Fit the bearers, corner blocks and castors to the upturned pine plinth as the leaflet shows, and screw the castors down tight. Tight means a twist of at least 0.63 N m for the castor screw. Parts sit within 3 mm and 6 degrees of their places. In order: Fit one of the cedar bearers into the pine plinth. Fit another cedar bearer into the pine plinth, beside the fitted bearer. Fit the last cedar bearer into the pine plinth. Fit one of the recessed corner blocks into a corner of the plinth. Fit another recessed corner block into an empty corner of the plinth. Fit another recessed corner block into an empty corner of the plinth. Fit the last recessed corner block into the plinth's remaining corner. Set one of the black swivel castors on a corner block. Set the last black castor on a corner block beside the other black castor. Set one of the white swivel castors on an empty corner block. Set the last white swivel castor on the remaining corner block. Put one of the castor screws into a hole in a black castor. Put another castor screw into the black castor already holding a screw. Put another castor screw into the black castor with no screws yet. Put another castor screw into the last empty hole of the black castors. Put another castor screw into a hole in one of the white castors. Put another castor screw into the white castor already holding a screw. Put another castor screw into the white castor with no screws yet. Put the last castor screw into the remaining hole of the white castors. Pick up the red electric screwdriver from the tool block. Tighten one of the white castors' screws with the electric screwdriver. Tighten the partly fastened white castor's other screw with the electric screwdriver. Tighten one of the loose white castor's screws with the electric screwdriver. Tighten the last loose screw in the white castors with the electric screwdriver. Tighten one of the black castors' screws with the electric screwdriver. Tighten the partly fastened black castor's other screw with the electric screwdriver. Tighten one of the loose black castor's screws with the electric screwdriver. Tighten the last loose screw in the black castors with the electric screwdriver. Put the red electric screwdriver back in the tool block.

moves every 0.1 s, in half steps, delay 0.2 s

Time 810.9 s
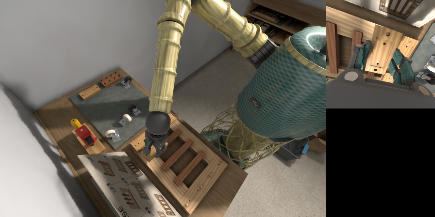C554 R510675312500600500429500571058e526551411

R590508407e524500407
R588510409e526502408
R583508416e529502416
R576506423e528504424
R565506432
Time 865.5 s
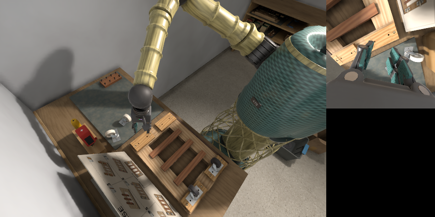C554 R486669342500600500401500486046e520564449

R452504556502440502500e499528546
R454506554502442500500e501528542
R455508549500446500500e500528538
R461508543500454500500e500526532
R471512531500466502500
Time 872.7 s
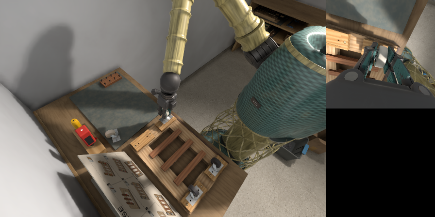C554 R517676366500600501572500570026e537536451

R502510500
R502508500
R502508500
R500506498
R500504498
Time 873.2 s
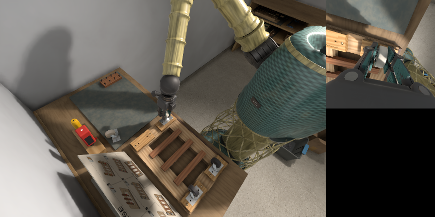C554 R517679366500600500572500570026e536537450

hold
hold
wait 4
R500500500
R502504498502502500500e494506497
R502508498e493508493
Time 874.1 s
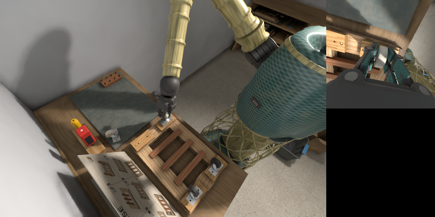C554 R517680366500600500572500570026e535537450

R502510498
R502510498
R502510500
R500508500
hold
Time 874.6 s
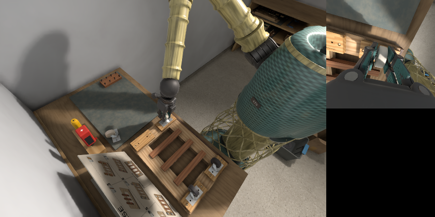C554 R517683366500600501572500569026e534539447

hold
R500500500500500500500
hold
hold
R500500500500500500520
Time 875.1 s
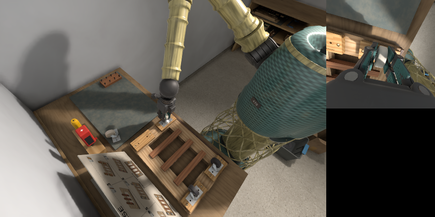C554 R517683366501600501572499569026e534539448

hold
hold
hold
R502498500
R502488500
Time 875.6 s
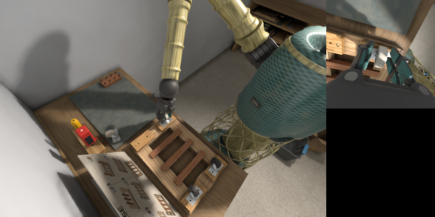C554 R517683366501600501572499569046e534539448

R500472498
R500444498e523476524
R500420500502498500500e530472537
R494416499502486502500e527480543
R487428493500468500500
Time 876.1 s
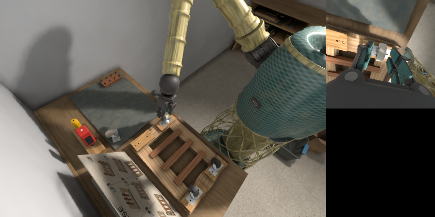C554 R517672366500600501572499569046e538534453

R479460490500454500500
R471490489500444500500e482528516
R470504487502440500500e473538511
R471506489502440500500e475538509
R471504489500440500500e479534506
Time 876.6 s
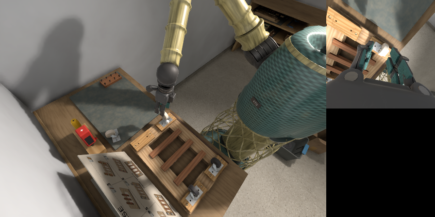C554 R511663363500600501531499595046e537538460

R472504487500442500500e479532506
R472504487500442500500e480532504
R471506489500440500500e482532504
R471506491500440502500e482532504
R473502489500442502500e482530504
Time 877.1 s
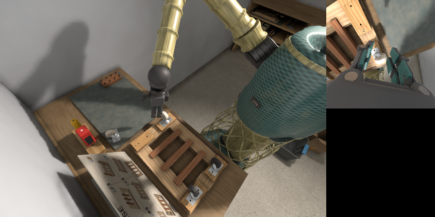C554 R504664361500600501482499598046e532547461

R475504489500442500500
R470504487500440500500
R470504487500440500500e484528500
R473504489500440500500e484530500
R473506491500442500500e486528500
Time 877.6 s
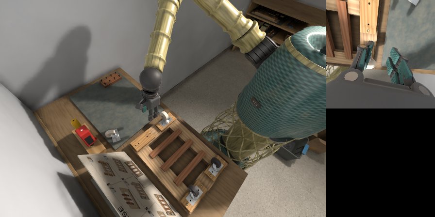C554 R496665358499600500433499574046e527555461

R471504489500442502500e486528498
R473504489500440502500
R472502487500440500500
R473504489500440500500e487524493
R471504489500440500500e487528495
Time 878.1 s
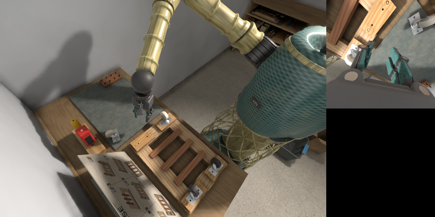C554 R488666355500600500404500528046e523562460

R473504489500442500500e487526495
R472502487500442502500e489522495
R473504489500440502500e489522491
R473504489500440500500e489524491
R471504489500440500500e489522489
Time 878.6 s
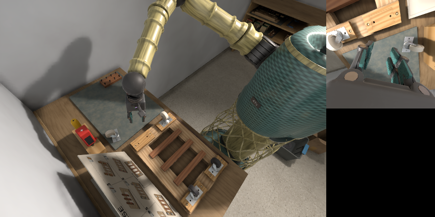C554 R480667352500600500404500473046e520569458

R471504489500440502500e489522489
R473504489500442502500e491520489
R473504489500442500500e490522487
R472504487500440500500e490522487
R472504487500440502500e490520487
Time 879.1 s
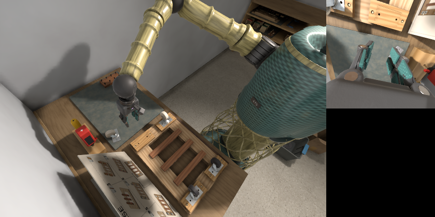C554 R472669349500600500437500422046e517575455

R473504489500442502500e490520487
R473504489500442500500e490522485
R473502489500440500500e492518485
R473504489500440502500e492518485
R473504489500442502500e492520487
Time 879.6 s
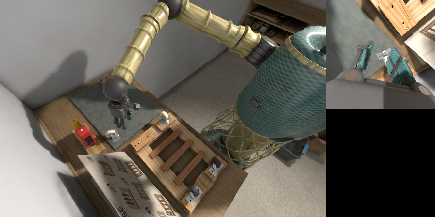C554 R465670346501600500483500402046e515581451

R473504489500442502500e492518483
R475506489502446502500e492520483
R477508491500452502500
R483514494500464500500
R490520497500478500500
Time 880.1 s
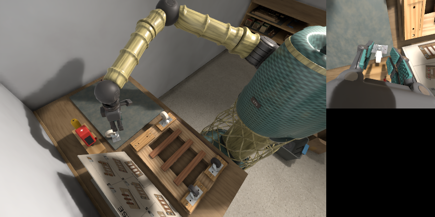C554 R457671344500600500533500406046e512586447

R496518498500490500500
R500516498
R502512500
R502510500
R500506500
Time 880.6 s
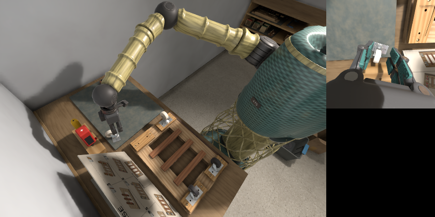C554 R456676343500600500543500410046e512588446

R500504498
hold
hold
hold
R500498500500508500500
R500498500500518500500
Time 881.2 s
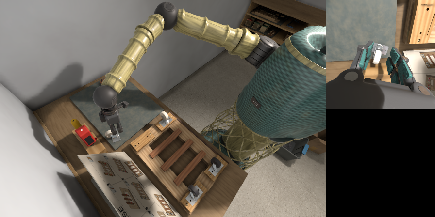C554 R456677343500600500543500410046e512589445

R498498498500526500500e500500498
R498498496500534500500
R498496496500546500500
R496496498500554500500e501490494
R496494498500558500500
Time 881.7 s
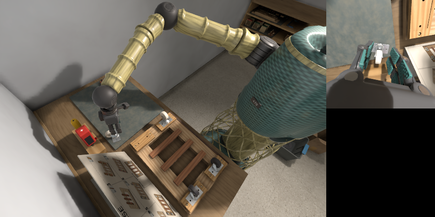C554 R455677343500600500521500402046e512587444

R496494498500560500500e501492494
R496494496500560502500
R496496496500560500500
R496494496500558500500e501490492
R496496496500558500500
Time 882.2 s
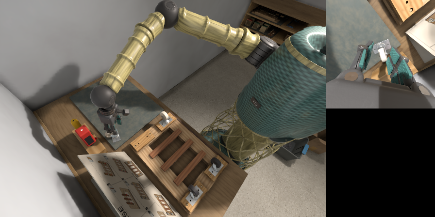C554 R454676342500600500467500406046e512584442

R494496497498560500500
R494496497498560500500e501492494
R496494498500560500500
R498496498500560500500
R496494496500560500500e503488492
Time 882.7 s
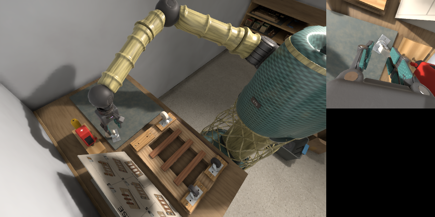C554 R453675342500600500422500437046e513582440

R496496496500558500500
R494496497500558500500
R494494497500560500500e503488490
R496494496500560500500
R496498498500558500500
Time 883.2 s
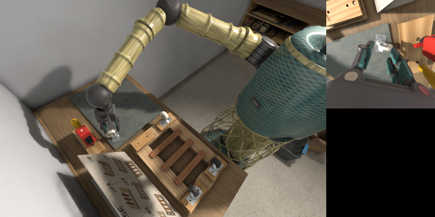C554 R451674341500600500401500488046e513578437

R496496498500560500500e503488490
R496494496500560500500
R496494496500558500500
R496494496500558500500e505486489
R496496498500560500500
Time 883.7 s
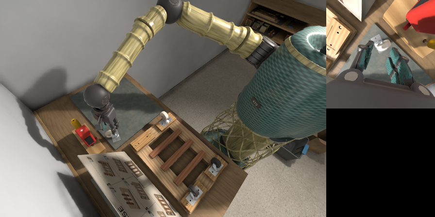C554 R450673340500600500410500543046e514574433

R496498498500560500500
R496498496498554500500e503490490
R496500496500548502500
R498508498500536500500
R498516498500522500500
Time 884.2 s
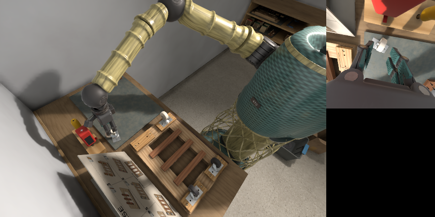C554 R448672340500600500444500583046e515571430

R500520500500510500500
R500516500
R500512500e496512502
R500510498
hold
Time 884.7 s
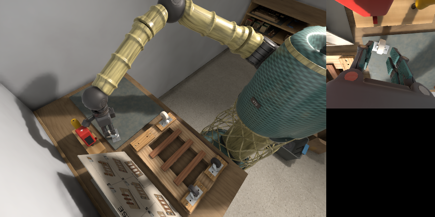C554 R448676340500600500457500590046e515573429

R502502500
R502500500
hold
hold
R500508500
